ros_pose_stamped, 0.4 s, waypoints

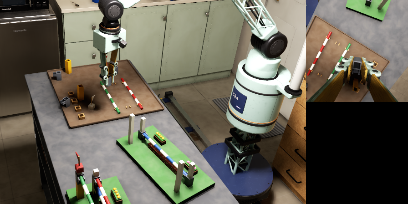R 894 -35 208, 1 -1 -100, 92 40 1, 23. Base. Camera 1380 1344 1122, -38 -72 -58, -91 41 9
pose: {position: {x: 0.8945, y: -0.0349, z: 0.2080}, orientation: {x: 0.549, y: 0.836, z: -0.001, w: 0.009}}
gripper: {position: 0.0225}
base: {forward: 0.0000, left: 0.0000, turn_left: 0.000}

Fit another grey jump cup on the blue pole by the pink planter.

pose: {position: {x: 0.8555, y: 0.1126, z: 0.2280}, orientation: {x: 0.572, y: 0.820, z: -0.001, w: 0.000}}
gripper: {position: 0.0138}
base: {forward: -0.0001, left: 0.0000, turn_left: 0.000}
